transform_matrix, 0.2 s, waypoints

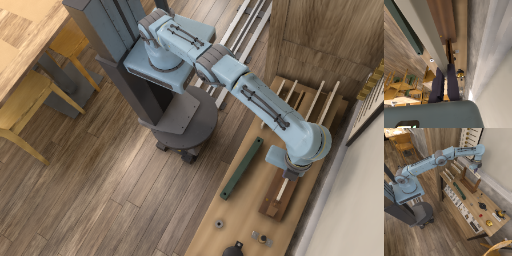R 703 -310 1107, 0 -22 -98, 100 0 0, 7. Base. Camera 682 -569 2021, -30 27 -91, 87 48 -15
matrix: 0.004 1.000 0.002 0.703 0.976 -0.004 -0.218 -0.310 -0.218 0.003 -0.976 1.107; gripper: 0.007
base: 0.000 0.000 0.000

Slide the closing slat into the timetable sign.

matrix: 0.004 1.000 0.003 0.703 0.976 -0.003 -0.217 -0.311 -0.217 0.003 -0.976 1.095; gripper: 0.000
